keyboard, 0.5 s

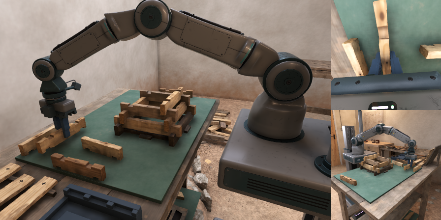R -355 374 678, 1 100 -1, 91 -1 -41, 18. Base. Camera 423, -1 40 92, 100 2 0

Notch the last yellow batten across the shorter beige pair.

> d47 r84 w25 x18
